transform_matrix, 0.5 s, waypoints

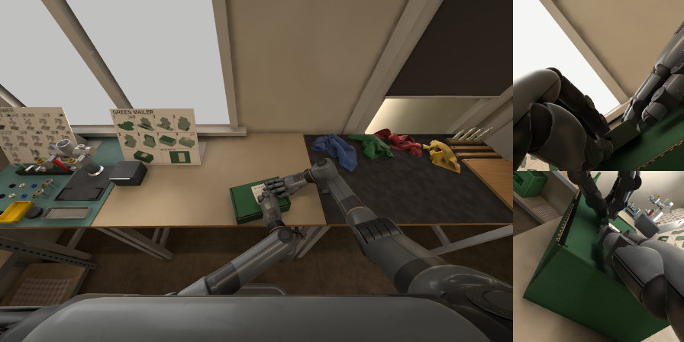R 538 -136 837, -1 27 -96, -10 96 27, 30, tips 58 103 74, 33 144 95, 6 154 100, -22 144 97. L 472 -45 904, 68 21 -71, -68 -19 -71, 0, tips 17 -39 123, 24 -52 124, 6 -51 123, -13 -47 120. Base. Head 0 52. Camera 124 0 1548, 62 0 -79, 0 -100 0
right matrix: -0.995 -0.102 -0.007 0.538 -0.100 0.958 0.268 -0.136 -0.020 0.267 -0.963 0.837; gripper: 0.030; thumb: 0.058 0.103 0.074; index: 0.033 0.144 0.095; middle: 0.006 0.154 0.100; ring: -0.022 0.144 0.097
left matrix: 0.283 -0.680 0.676 0.472 -0.959 -0.192 0.209 -0.045 -0.013 -0.707 -0.707 0.904; gripper: 0.000; thumb: 0.017 -0.039 0.123; index: 0.024 -0.052 0.124; middle: 0.006 -0.051 0.123; ring: -0.013 -0.047 0.120
base: 0.000 0.000 0.000
head: -0.001 0.908

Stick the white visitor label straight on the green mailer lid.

right matrix: -0.995 -0.098 -0.013 0.533 -0.099 0.969 0.226 -0.166 -0.010 0.226 -0.974 0.843; gripper: 0.012; thumb: 0.059 0.103 0.074; index: 0.032 0.136 0.102; middle: 0.006 0.147 0.108; ring: -0.022 0.141 0.099
left matrix: 0.285 -0.677 0.679 0.472 -0.959 -0.192 0.211 -0.045 -0.012 -0.711 -0.703 0.904; thumb: 0.018 -0.050 0.119; index: 0.023 -0.045 0.120; middle: 0.006 -0.047 0.121; ring: -0.013 -0.045 0.119
base: 0.000 0.000 -0.001
head: -0.002 0.908
